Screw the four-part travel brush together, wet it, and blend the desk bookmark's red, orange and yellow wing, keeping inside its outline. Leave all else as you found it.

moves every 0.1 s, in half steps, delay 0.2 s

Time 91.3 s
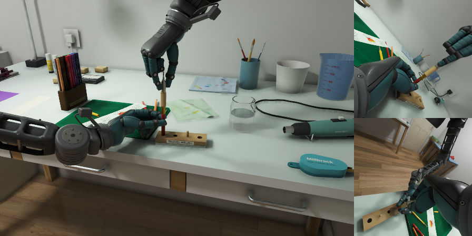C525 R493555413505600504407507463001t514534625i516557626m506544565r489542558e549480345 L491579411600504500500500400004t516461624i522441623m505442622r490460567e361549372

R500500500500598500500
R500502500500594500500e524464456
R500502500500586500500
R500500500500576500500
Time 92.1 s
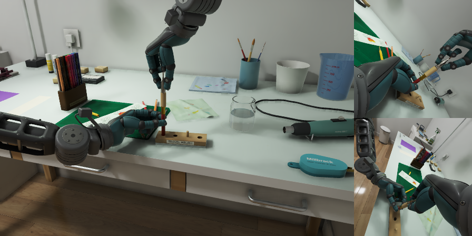C525 R493554413505600497432506573001t514535625i516557626m506544565r489542558e557469331 L491579410600504500500500400004t516461624i522441623m505442622r490460567e361548372

R503500501500570500500t504508498
R503500501500580500500
R503500501502590499500
R501500502501598497500e478514543
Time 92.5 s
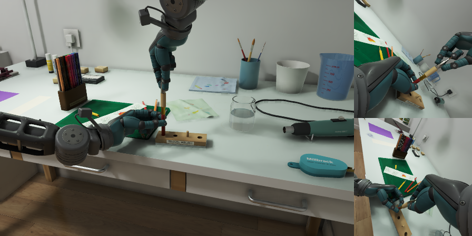C525 R493555413503600494478507597001t516535625i516557626m506544565r489542558e557471332 L491579410600504500500500400004t516461624i522441623m505442622r490460567e361548372

R501502502499600498500
R503500501499602498500e460508565
R502502499499602498500
R502502499499602498500t500508498e450512567
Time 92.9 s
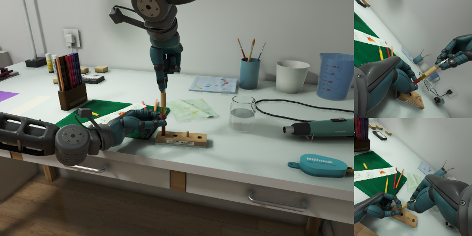C525 R493555413499600493536506593001t517535625i516557626m506544565r489542558e552474341 L491579411600504500500500400004t516461624i522441623m505442622r490460567e361549372

R501502497497602499500e446510565
R501500497497602497500
R501502497497600497500e451520551
R499502498497600499500
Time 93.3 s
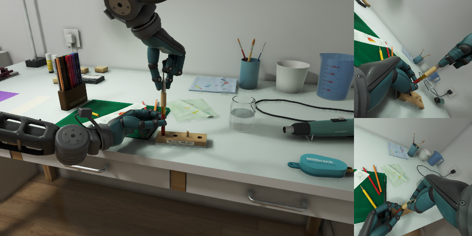C525 R494555413494600496592507540001t516535625i516557626m506544565r489542558e542476353 L491579411600504500500500400004t516461624i522441623m505442622r490460567e362548372

R499500498499598498500e462522533
R499500498499584498500e465504529
R499500498499564498500e472484524
R502500499499536498500
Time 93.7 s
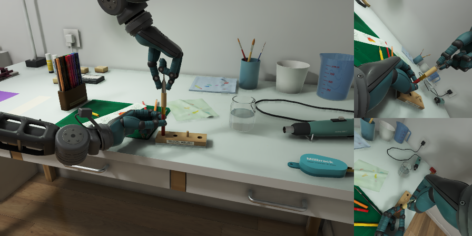C525 R493555412493600499598507481001t516535625i516557626m506544565r489542558e535480360 L491579410600504500500500400004t516461624i522441623m505442622r490460567e361549372

R502500499
hold
hold
hold
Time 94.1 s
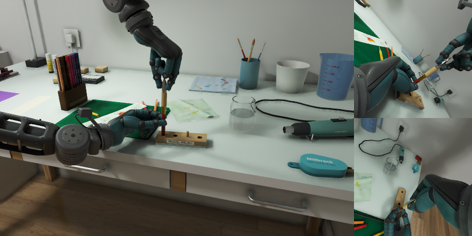C525 R493555412494600500592506460001t516535625i516557626m506544565r489542558e533478361 L491579410600504500500500400004t516461624i522441623m505442622r490460567e361549372

Rt501504499i501496499
Rt500499500i500501500
Rt500497500i500502500
Rt500496500i499504500
Rt500492499i499509499m500500502r500499502
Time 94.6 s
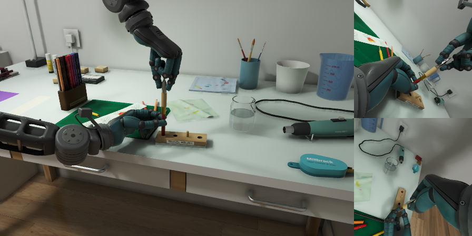C525 R493555412494600500592506461003t516534625i516558627m506544565r489542558e533478361 L491579410600504500500500400004t516461624i522441623m505442622r490460567e361549372

Rt499494499i499507499m500501504r500499505
Rt500498499i500504499m500500504r501498506
Rt500501500m500501504r501499505
R500500500501482502500i500499500m500500502r500499504
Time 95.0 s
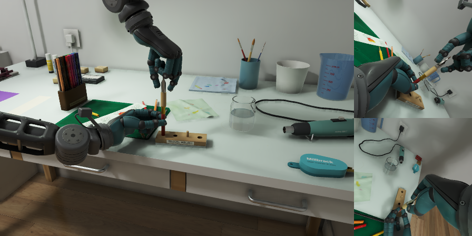C525 R493555412494600500592506461013t515527624i515566625m506545568r489541561e533478361 L491579411600504500500500400004t516461624i522441623m505442622r490460567e361549372

R500500500501454502500m500500502r500500502e513478490
R501500502501422502500m500500502
R501500502500396500500
R499502503500382500500m500500502e543470460
